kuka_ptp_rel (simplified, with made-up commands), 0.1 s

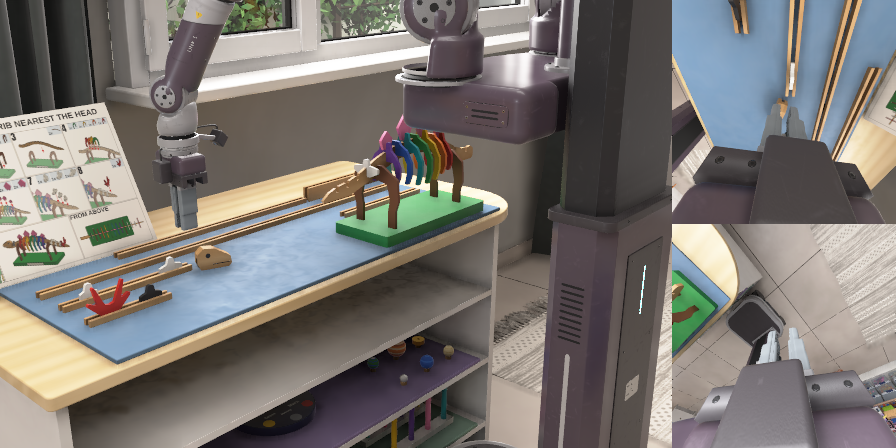R joints 71 -10 52 109 0 29 -44, 145 -439 1009, 0 0 -100, -47 -88 0, 16. L joints 28 50 35 67 1 29 52, 446 395 838, -1 -2 -100, 99 -15 0, 12. Torso joints 780. Base. Camera -695 1192 1280, 66 -68 -31, -72 -69 -2

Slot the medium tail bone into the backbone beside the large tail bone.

L: PTP_REL {A1 0.83, A2 3.17, A3 -1.34, A4 -2.85, A5 0.05, A6 1.07, A7 0.89}
